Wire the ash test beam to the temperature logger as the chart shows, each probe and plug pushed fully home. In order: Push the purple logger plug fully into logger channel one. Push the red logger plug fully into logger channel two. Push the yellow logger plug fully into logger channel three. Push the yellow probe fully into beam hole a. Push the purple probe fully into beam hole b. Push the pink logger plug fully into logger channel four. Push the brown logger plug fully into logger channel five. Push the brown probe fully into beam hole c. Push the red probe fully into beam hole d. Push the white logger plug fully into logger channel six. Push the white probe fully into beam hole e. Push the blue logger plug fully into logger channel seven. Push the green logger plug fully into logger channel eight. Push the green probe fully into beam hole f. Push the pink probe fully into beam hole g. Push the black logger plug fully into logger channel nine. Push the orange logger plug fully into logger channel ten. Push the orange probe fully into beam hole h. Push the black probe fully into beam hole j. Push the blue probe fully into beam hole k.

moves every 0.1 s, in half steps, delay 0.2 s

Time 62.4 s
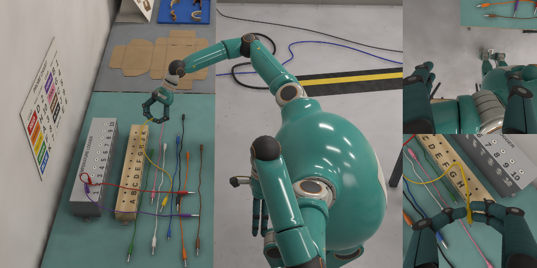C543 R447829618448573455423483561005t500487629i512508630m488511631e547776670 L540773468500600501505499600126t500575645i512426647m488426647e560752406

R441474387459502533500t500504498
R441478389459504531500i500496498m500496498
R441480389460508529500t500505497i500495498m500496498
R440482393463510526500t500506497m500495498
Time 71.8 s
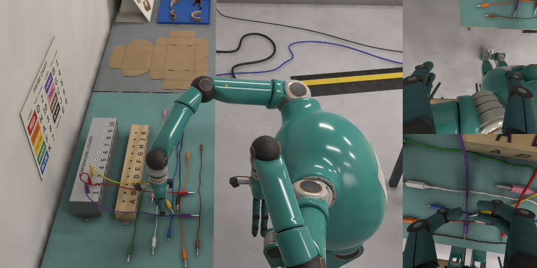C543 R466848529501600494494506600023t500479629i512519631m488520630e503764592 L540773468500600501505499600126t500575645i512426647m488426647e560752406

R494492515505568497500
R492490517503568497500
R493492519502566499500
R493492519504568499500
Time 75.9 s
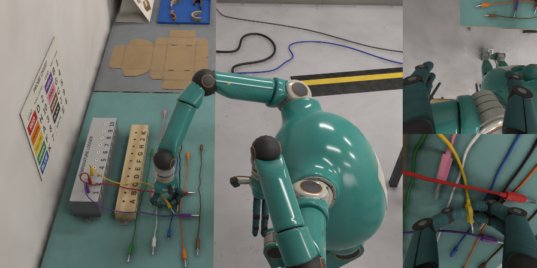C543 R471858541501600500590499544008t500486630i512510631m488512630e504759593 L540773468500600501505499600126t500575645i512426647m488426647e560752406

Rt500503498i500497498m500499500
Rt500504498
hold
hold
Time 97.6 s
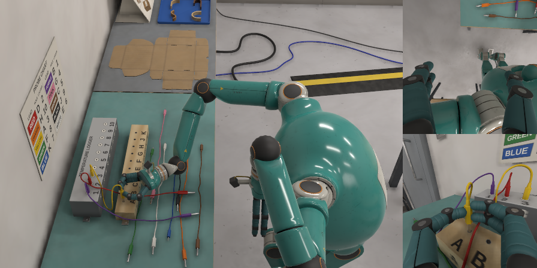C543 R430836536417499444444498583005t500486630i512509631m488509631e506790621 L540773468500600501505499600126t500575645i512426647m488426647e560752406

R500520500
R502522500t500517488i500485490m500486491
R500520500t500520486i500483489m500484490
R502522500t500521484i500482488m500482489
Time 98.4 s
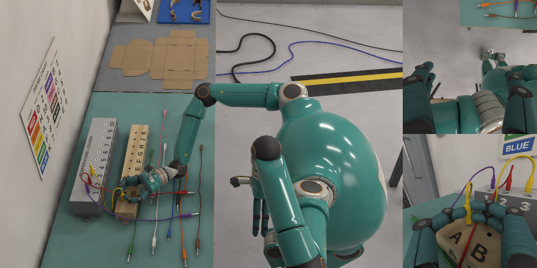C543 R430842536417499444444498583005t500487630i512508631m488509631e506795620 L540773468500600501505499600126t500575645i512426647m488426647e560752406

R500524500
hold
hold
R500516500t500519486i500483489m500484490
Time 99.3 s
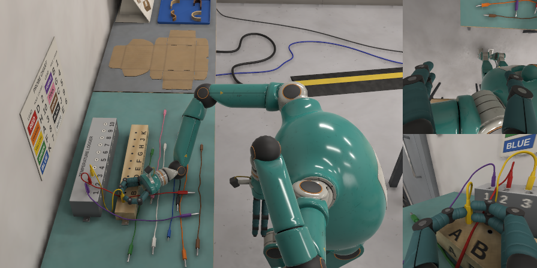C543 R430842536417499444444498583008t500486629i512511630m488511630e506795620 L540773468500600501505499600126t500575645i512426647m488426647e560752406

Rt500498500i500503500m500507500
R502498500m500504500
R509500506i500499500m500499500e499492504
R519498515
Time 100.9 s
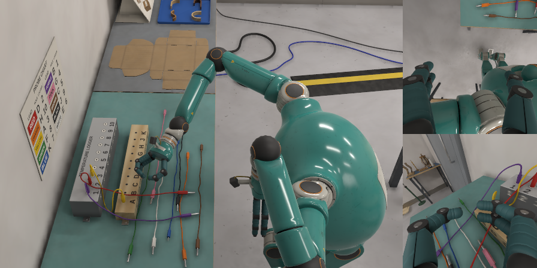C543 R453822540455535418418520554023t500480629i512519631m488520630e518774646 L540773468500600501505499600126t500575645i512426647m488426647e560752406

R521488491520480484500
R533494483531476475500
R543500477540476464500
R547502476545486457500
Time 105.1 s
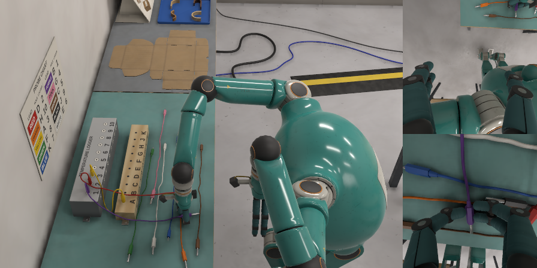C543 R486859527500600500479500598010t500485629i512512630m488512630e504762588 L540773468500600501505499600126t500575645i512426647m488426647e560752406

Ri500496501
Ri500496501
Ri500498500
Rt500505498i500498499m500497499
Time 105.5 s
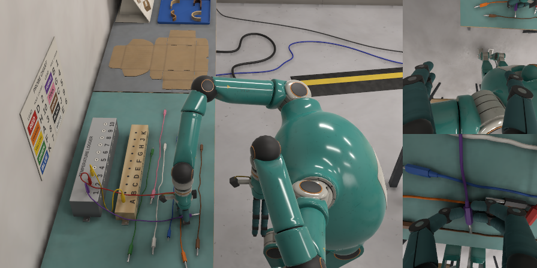C543 R486859527500600500479500598012t500482629i512509630m488513630e504762588 L540773468500600501505499600126t500575645i512426647m488426647e560752406

hold
hold
Rt500504499m500498499
hold
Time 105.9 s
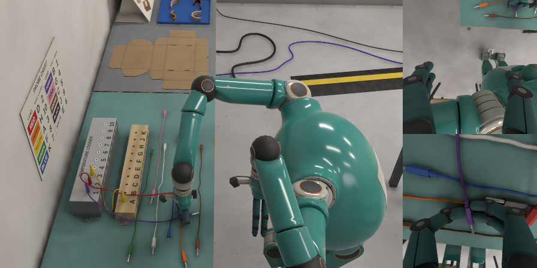C543 R486859527500600500479500598008t500485629i512509630m488512630e504762588 L540773468500600501505499600126t500575645i512426647m488426647e560752406

hold
Ri500497499
R500502500
hold
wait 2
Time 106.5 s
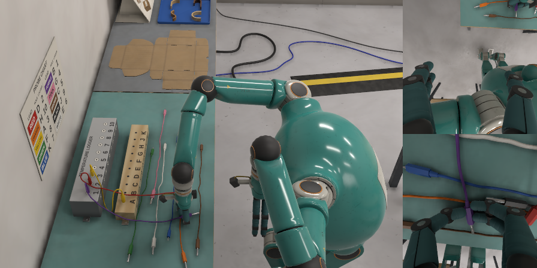C543 R486859527500600500479500598008t500485629i512509630m488512630e504762588 L540773468500600501505499600126t500575645i512426647m488426647e560752406

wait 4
R500500500
R500492500
R498478501498498501500
R491452504495492503500
R484428506493486504500t500504498i500496498m500497499e509456531
R469410507486476509500m500496499e511452548
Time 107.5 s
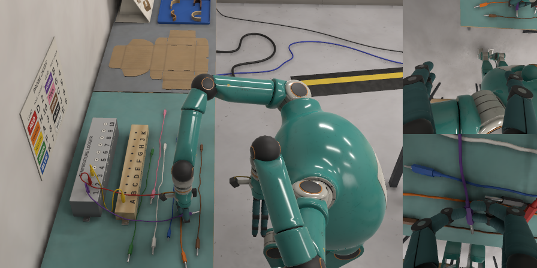C543 R485854527499600498477501597007t500486629i512509631m488511630e504759591 L539773468500600501505499600126t500575645i512426647m488426647e560752406

R449402506478468513500t500505498i500495498e511462564
R429404503471464518500m500496498e509480572
R414408500468464523500t500506497i500494497m500495498
R408416498465464526500t500507497i500493497
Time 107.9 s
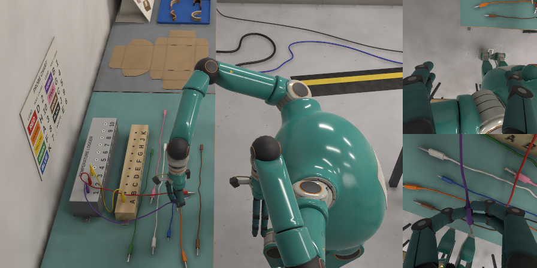C543 R474833528491598482455512589006t500486629i512509631m488511630e507751603 L540772468500600501505499600126t500575645i512426647m488426647e560752406

R404416497461464534500
R406420498456468539500t500508496i500492496m500494497
R410426497453476542500i500491495m500493497
R416432498450488544500t500509495i500490494m500493496
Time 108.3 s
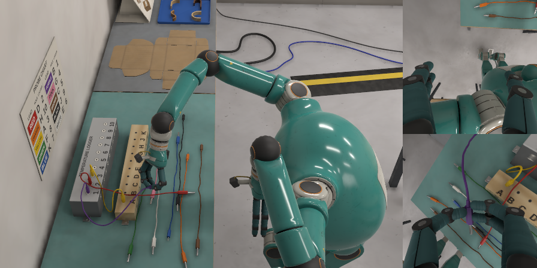C543 R454815527477584451430521569006t500487629i512509632m488510631e508756618 L540773468500600501505499600126t500575645i512426647m488426647e560752406

R422436500449498541500
R435448507445506538500e507552547
R451468517443514531500t500510494i500489493m500492495
R481500535442516525500
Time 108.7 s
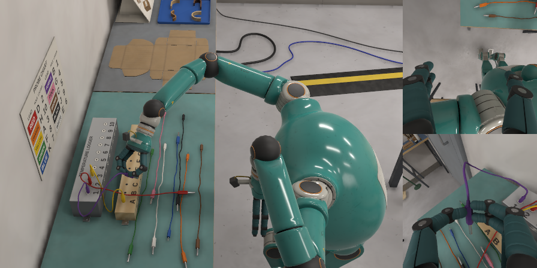C543 R436800527457550425422521558005t500487629i512509632m488510631e509767629 L539773468500600501505499600126t500575645i512426647m488426647e560752406

R512532552446516520500t500511494i500488493m500491495
R539556569453516517500e532526561
R551568576465520516500t500512493i500488492m500490494e535542560
R555580579482526516500e535544552
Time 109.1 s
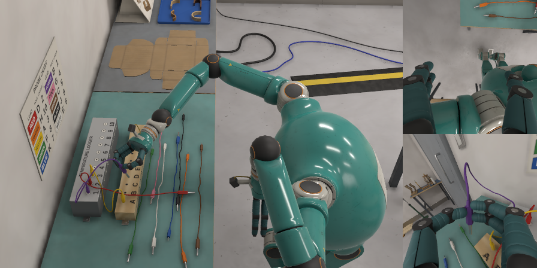C543 R437803538442511419424530558005t500487629i512509632m488510631e515775641 L539773468500600501505499600126t500575645i512426647m488426647e560752406

R550574572497528520500t500513492i500487491m500489494
R531568551512528519500
R506562528522528520500i500486490m500489493
R474546496526524519500
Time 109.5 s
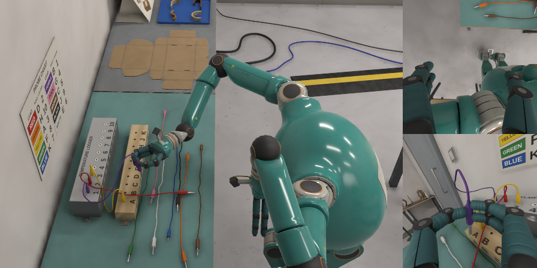C543 R446819553427499432433523571005t500487629i512509632m488510631e520783649 L540773468500600501505499600126t500575645i512426647m488426647e560752406

R453540472525518516500t500514491i500485490m500488492
R445530462518510512500t500515490i500485489
R449526463509506506500i500484489m500487492
R461518472503504503500t500516490e476512455
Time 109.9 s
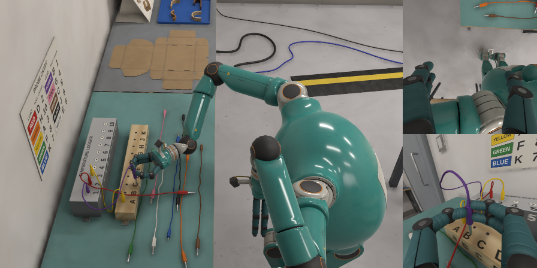C543 R438828549418500442442502582005t500487629i512509632m488510631e514787639 L539773468500600501505499600126t500575645i512426647m488426647e560752406

R476514482502502500500i500483488m500486491e484506471
R488506491t500516489
Rt500514491i500485489m500488492
hold
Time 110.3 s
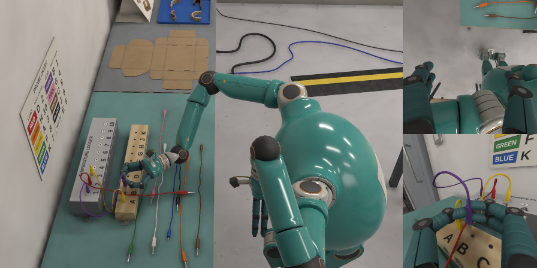C543 R431832545417500444444500583005t500487629i512509632m488510631e510790633 L539773468500600501505499600126t500575645i512426647m488426647e559752406

hold
hold
R497502503
R495504505
R497506503
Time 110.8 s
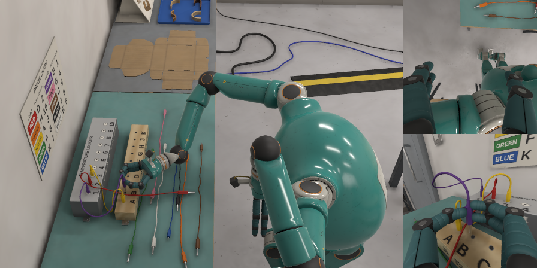C543 R431831545417500444444500583005t500487629i512509632m488510631e510790633 L539773468500600501505499600126t500575645i512426647m488426647e560752406

R498508501
R500508502
R500510500
R500514498
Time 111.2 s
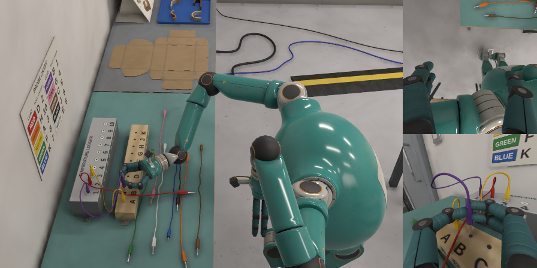C543 R431833546417500444444500583005t500487629i512509632m488510631e510791633 L539773468500600501505499600126t500575645i512426647m488426647e560752406

R500516498
R500510500
hold
hold
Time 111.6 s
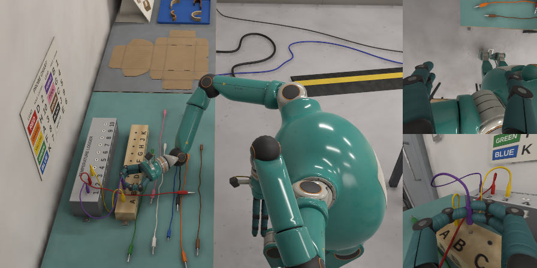C543 R431836546417500444444500583005t500487629i512509632m488510631e510793632 L539773468500600501505499600126t500575645i512426647m488426647e560752406

hold
R500510500
R500520500
R502522500
R502524500t500516490i500483487m500486491
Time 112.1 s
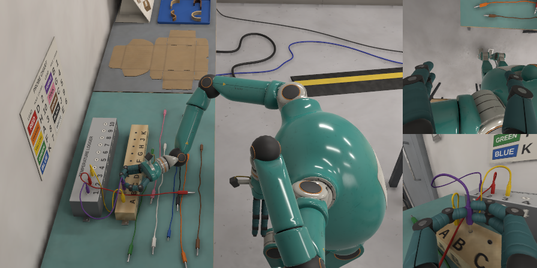C543 R430836546417500444444500583005t500487629i512509632m488510631e510794631 L540773468500600501505499600126t500575645i512426647m488426647e560752406

R500520500t500518489i500481486m500485490
R502522500t500519487i500480485m500483489
R502528500
R502532500i500480484
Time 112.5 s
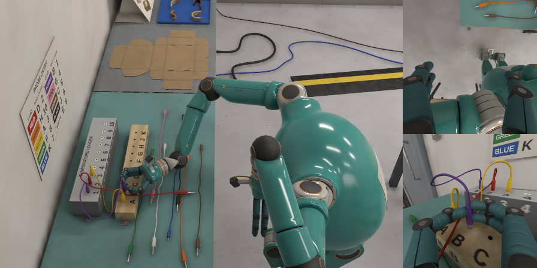C543 R430839546417499444444500583005t500487629i512509632m488510631e510796631 L540773468500600501505499600126t500575645i512426647m488426647e560752406

R500530500
R502524500
R502524500
hold
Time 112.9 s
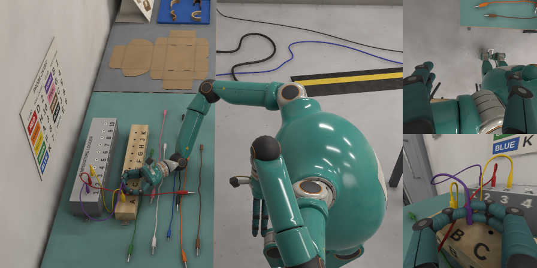C543 R431841546417499444444500583005t500487629i512509632m488510631e510798630 L540773468500600501505499600126t500575645i512426647m488426647e560752406

R502524500503498497500t500520485i500481487
hold
hold
R502516500t500515490i500485491m500487492
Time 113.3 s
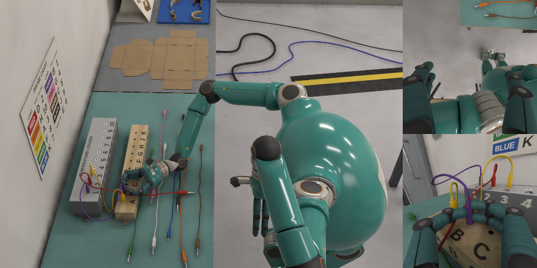C543 R431841546417499444444500583005t500487629i512509632m488510631e510798630 L540773468500600501505499600126t500575645i512426647m488426647e560752406

R502510500t500505497i500495497m500495498
R500504500t500499500i500501500m500501500
R500500500t500498500i500502500m500502500
Rt500496500i500504500m500504500
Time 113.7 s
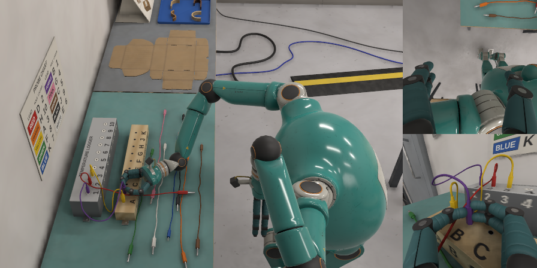C543 R431841546417500444444500583005t500487629i512509632m488510631e510798631 L540773468500600501505499600126t500575645i512426647m488426647e559752406

Rt500495500i500505500m500505500
Rt500492500i500511499m500508500
R502500500t500496500i500508499
R509500506i500505499
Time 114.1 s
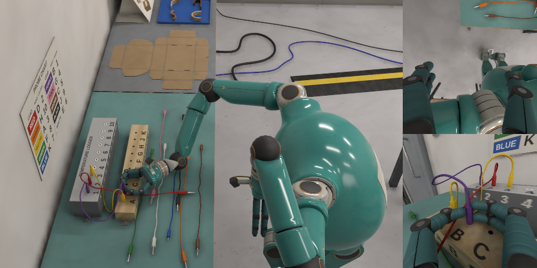C543 R431841546418500443443500582014t500483629i512513632m488514631e510797631 L540773468500600501505499600126t500575645i512426647m488426647e559752406

R518498512
R530490522
R537480527e514474534
R542460531e517460541
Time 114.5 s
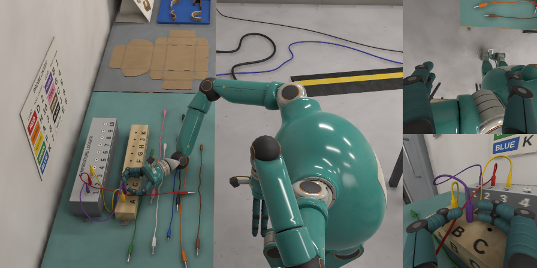C543 R433841547418500443443500582023t500479629i512520631m488519631e512796634 L539773468500600501505499600126t500575645i512426647m488426647e560752406

R544442531
R540430528
R534418523500500500500
R525426516
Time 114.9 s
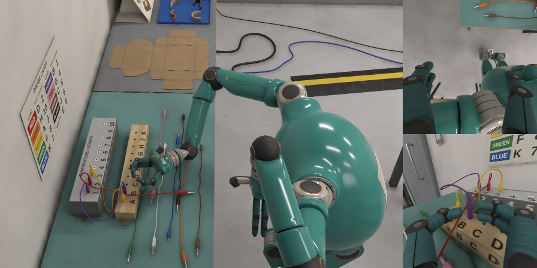C543 R443831554418500443443500582023t500480629i512520631m488520631e517786644 L540773468500600501505499600126t500575645i512426647m488426647e560752406

R516444510
R505470503
hold
R500500500
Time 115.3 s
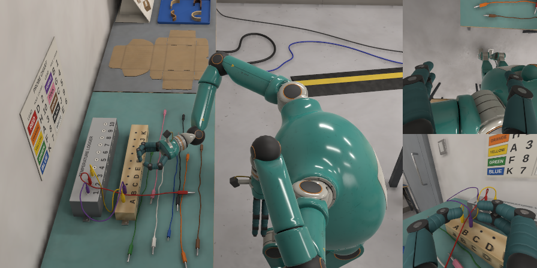C543 R448817557418501443443499582023t500480629i512520631m488520631e521777649 L540773468500600501505499600126t500575645i512426647m488426647e560752406

hold
hold
B500495500
B500486500
B500479500
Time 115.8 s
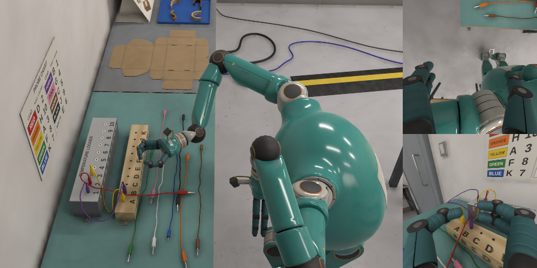C543 R448816557418500443443499582023t500480629i512520631m488520631e521777650 L540773468500600501505499600126t500575645i512426647m488426647e560752407

B500475500
B500476499
B500482499
B500492500
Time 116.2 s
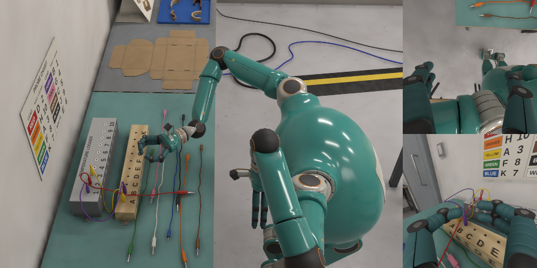C543 R448816567418500443443500582023t500480629i512520631m488520631e521777660 L540773478500600501505499600126t500575645i512426647m488426647e560752417

hold
hold
hold
hold
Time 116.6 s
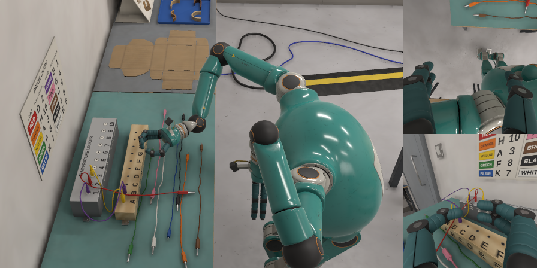C543 R448816570418500443443500582023t500480629i512520631m488520631e521777662 L540773481500600501505499600126t500575645i512426647m488426647e560752419

hold
hold
hold
R503502523506498499500t500501500i500499499m500499499
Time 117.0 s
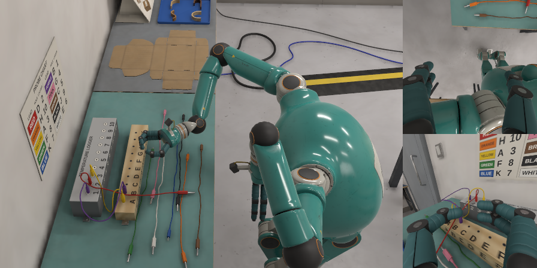C543 R448816570418500443443500582023t500480629i512520631m488520631e521777662 L540773481500600501505499600126t500575645i512426647m488426647e560752419

R506502553513496497500
R509502580522492493500i500499500m500499500
R513504598529490491500
R514506610532488485500
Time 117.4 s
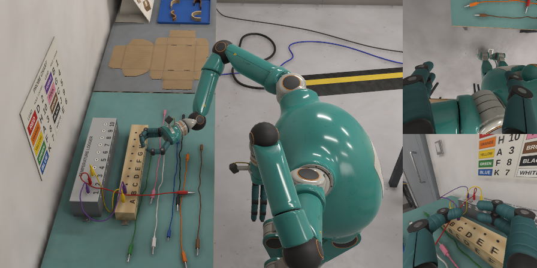C543 R449817577419506442442495581022t500480629i512519630m488519630e529773669 L540773481500600501505499600126t500575645i512426647m488426647e560752419

R514508612532488479500
R509506591528490480500
R507504565520492484500
R506506553516494485500
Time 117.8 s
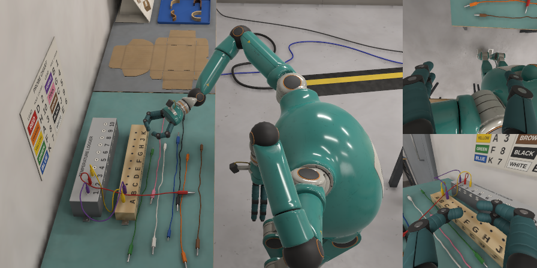C543 R453819601426529440434484574021t500480629i512519631m488519631e546766680 L540773481500600501505499600126t500575645i512426647m488426647e560752419

R504506552514496485500
R505504563519496482500
R509506591527492474500
R512506612535488465500
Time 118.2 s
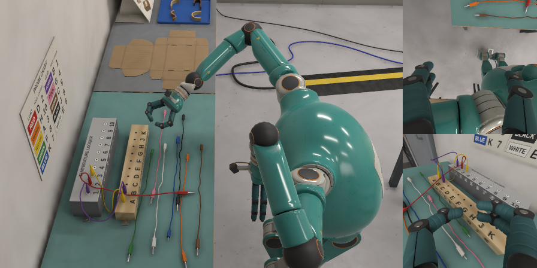C543 R454820613432545441429483569021t500480629i512518631m488519631e554768684 L540773481500600501505499600126t500575645i512426647m488426647e560752419

R513508616540486462500
R511510614545484466500
R510516610549480467500
R508522601553478468500
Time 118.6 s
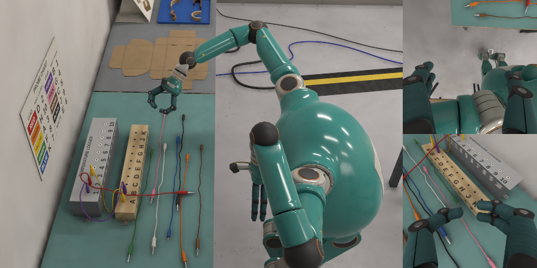C543 R457822637452573452420485558021t500481629i512518631m488519631e556766685 L540773481500600501505499600126t500575645i512426647m488426647e560752419

R506538584553478468500e445498472
R504556569549480467500
R502570552543482467500
R501578539536484472500
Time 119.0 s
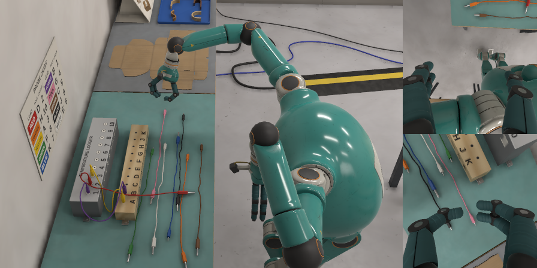C543 R460829658478595478409488539021t500480629i512518631m488519631e545766680 L540773481500600501505499600126t500575645i512426647m488426647e560752419

R499568529526488478500
R502548519516494485500
R501522506
hold
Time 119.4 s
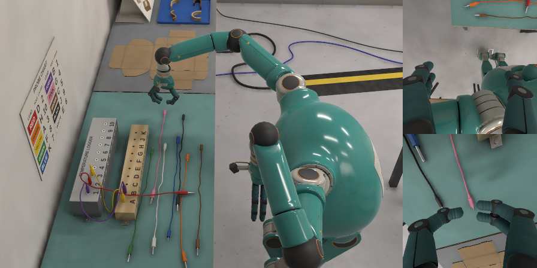C543 R461844667499600498404499528021t500481629i512518631m488519631e535772674 L540773481500600501505499600126t500575645i512426647m488426647e560752419

R500500500
hold
hold
R499522498
R497544497500498500500
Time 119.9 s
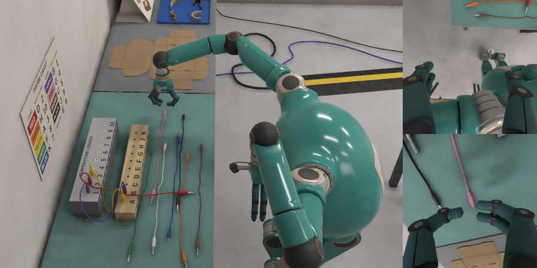C543 R461845667500600500404500528021t500480629i512518631m488519631e535772674 L540773481500600501505499600126t500575645i512426647m488426647e560752419

R497554497
R499552498500498500500
R499542498
R500526500
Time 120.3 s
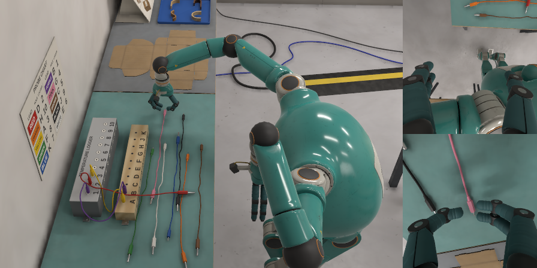C543 R461855667500600500404500527021t500480629i512518631m488519631e532777673 L540773481500600501505499600126t500575645i512426647m488426647e560752419

R500510500
hold
hold
hold
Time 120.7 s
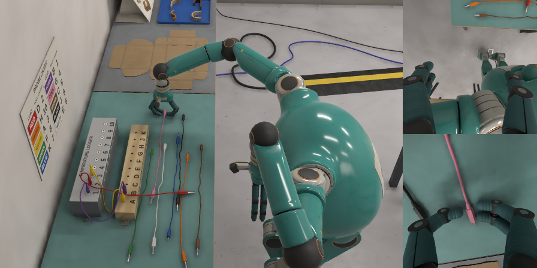C543 R461859666500600500404500527021t500480629i512518631m488519631e532779673 L540773481500600501505499600126t500575645i512426647m488426647e560752419

hold
R500502500t500504500i500495500m500495500
hold
R500504500t500504500i500495500m500495500
Rt500503500i500495500m500495500
Rt500503500i500495500m500495500
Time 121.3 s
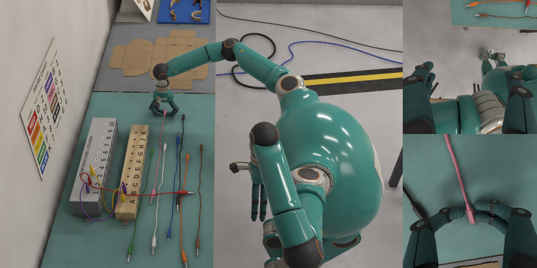C543 R461860666500600500404500527013t500484629i512514631m488514631e532779673 L540773481500600501505499600126t500575645i512426647m488426647e560752419

Rt500498500i500495500m500498500
Ri500495500m500501500
Ri500495500
Rt500501500i500500499m500499500
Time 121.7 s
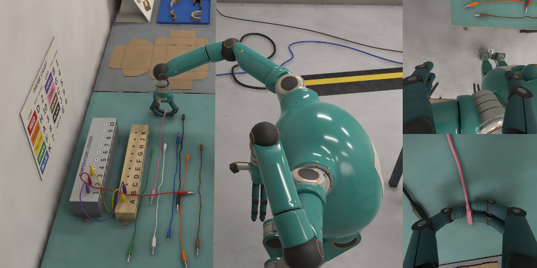C543 R461860666500600500404500527009t500484629i512509631m488512631e532779673 L540773481500600501505499600126t500575645i512426647m488426647e560752419

Rt500509496i500495497m500493497
Rt500517490i500490493m500486493
Rt500516490i500488493m500486492
Rt500513492i500490494m500489494
